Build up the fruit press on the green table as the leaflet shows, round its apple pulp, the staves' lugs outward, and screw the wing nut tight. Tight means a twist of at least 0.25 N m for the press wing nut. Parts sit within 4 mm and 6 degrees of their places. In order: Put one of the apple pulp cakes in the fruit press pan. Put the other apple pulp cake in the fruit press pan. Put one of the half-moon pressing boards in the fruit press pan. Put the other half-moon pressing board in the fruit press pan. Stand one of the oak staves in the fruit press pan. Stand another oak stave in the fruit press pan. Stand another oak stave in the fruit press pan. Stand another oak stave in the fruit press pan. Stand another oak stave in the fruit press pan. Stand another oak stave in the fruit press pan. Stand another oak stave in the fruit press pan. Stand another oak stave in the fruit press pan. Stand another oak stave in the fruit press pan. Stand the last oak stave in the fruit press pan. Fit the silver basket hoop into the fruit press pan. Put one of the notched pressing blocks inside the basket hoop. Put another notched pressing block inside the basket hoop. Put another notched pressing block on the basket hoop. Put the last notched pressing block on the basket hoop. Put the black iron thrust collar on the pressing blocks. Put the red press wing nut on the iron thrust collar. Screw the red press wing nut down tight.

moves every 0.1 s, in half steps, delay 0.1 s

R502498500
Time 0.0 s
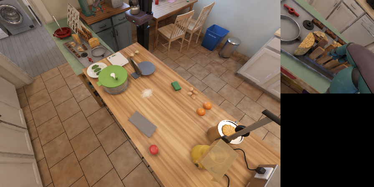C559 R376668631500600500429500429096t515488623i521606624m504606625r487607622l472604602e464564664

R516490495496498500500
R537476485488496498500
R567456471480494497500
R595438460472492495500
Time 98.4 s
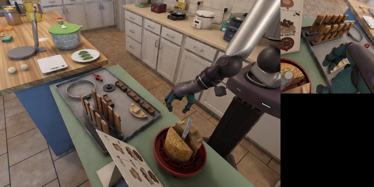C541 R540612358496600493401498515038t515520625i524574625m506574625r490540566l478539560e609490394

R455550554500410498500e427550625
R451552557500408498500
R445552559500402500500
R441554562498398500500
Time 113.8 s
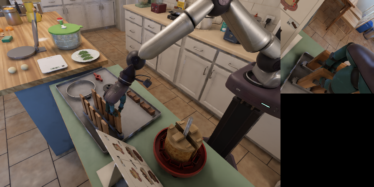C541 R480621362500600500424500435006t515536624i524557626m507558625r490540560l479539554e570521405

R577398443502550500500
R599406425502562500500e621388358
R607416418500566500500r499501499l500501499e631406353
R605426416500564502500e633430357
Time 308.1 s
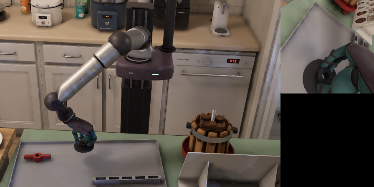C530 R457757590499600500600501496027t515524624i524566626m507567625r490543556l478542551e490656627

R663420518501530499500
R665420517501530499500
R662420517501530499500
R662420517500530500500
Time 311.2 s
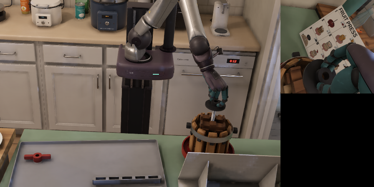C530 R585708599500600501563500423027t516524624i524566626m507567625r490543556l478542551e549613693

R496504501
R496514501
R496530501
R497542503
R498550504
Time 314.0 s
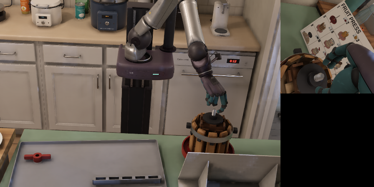C530 R584713599501600501563500422046t515516624i524577625m507578625r490541563l479539558e549614690

R383482492500510500500r500500502
R353512488500512500500
R339536488500514500500
R332550489501514501500
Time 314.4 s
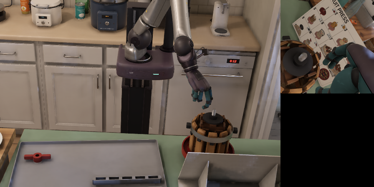C530 R565710598501600501558500419046t515516624i524577625m507578625r490541565l478539559e542609691

R331556487500516503500
R329556488499516501500
R329558488499516501500
R329558488500514500500
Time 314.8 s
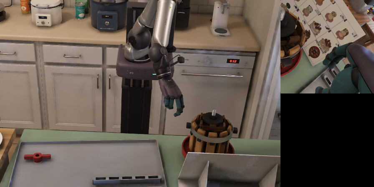C530 R538719595501600501551500414046t515516624i524577625m507578625r490541565l478539559e535609683

R329558488500514500500r500499501
R329558488500514500500
R328556487499516501500
R328556487499516501500e458554393
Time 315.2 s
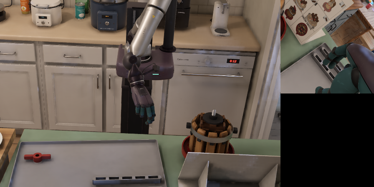C530 R511729593501600501544501410046t515516624i524577625m507578625r490540566l478539559e530613668

R329556488499514501500e447562392
R329558488500514500500e435568394
R329558488500514500500e422572400
R329558488500516500500e411576408
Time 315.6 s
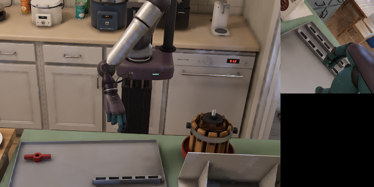C530 R479740591500600501536501407046t515516624i524577625m507578625r490540566l478539559e519625647

R329558488499516501500e401580419
R329558488499516501500e395582430
R331558490499516501500e390586440
R331558490499514501500e387590451
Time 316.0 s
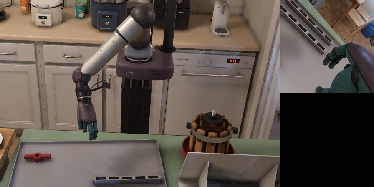C530 R455748589500600501528501404046t515516624i524577625m507578625r490540566l478539559e506635637

R331558490499514501500
R331558490499514501500
R332558489499516501500
R335558489499516501500
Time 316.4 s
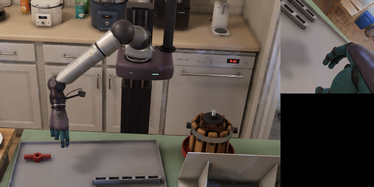C530 R427758587500600501520501402046t515516624i524577625m507578625r490540566l478539559e487650630

R355558490499514501500
R386556492499510501500
R425546494499508501500
R462528496499504501500
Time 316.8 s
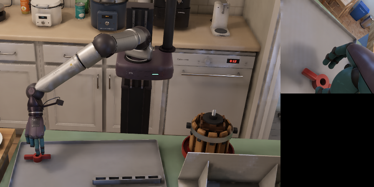C530 R402768586500600501513501401046t515516624i524577625m507578625r490540566l478539559e466669631

hold
hold
hold
hold
hold
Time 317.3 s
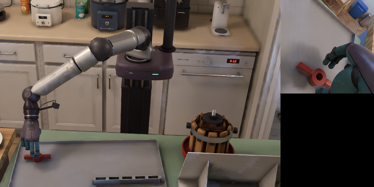C530 R401770585500600500512500401046t515516624i524577625m507578625r490540566l478539559e465671631

hold
R504496502
hold
hold
R504498502
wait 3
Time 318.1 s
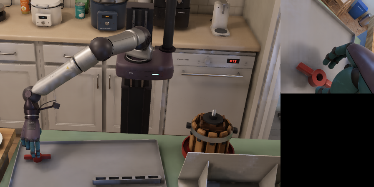C530 R401770585500600500512500401046t515516624i524577625m507578625r490540566l478539559e465670631

R503504500500506500500
R503512500500510500500
R503522500
R501530501
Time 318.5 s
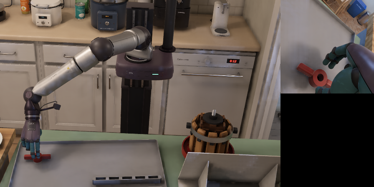C530 R401771585500600500509500400046t515516624i524577625m507578625r490540566l478539559e466670631

R501534501
R501534501
R501526501
hold
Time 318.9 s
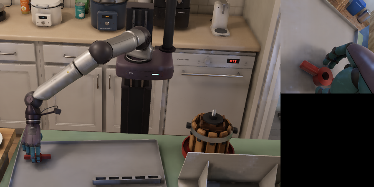C530 R401777585500600501508501400046t515516624i524577625m507578625r490540566l478539559e465675631

hold
hold
hold
Rt500505500i500495500m500495500
hold
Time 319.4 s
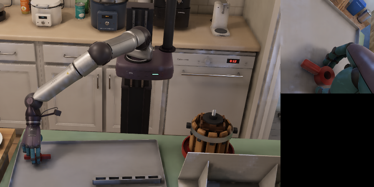C530 R401778585500600500508500400046t515516624i524577625m507578625r490540566l478539559e464675631

Rt500505500i500495500m500495500
Rt500504500i500495500m500495500
Rt499500500i500495500m500495500
Rt500499500i500495500m500495500
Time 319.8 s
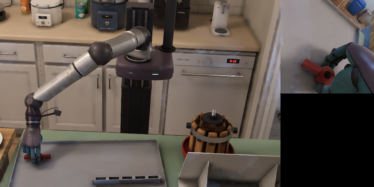C530 R401778585500600501508501400034t515521625i524570625m507570625r490540566l478539559e464675631

Rt500505499i500498499m500498499
Rt501517496i499494498m499494497r500501498l501501499
Rt502528492i498490497m499490496r500500497l501501497
Rt503529491i498487496m499488495r500500497
R504492502t502525493i499488497m500488496r500500497l501500497
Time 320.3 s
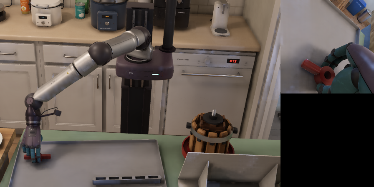C530 R401778585500600501508501400030t515523624i523568625m506569625r490540565l479539558e464675631

R510470502t501519495i499491498m500491497r500500497
R521444503499496499500r500500497l500500498
R552428507499490501500t502521495i499490498m500490497r500500497l500500498
R589426510500482500500l500500498
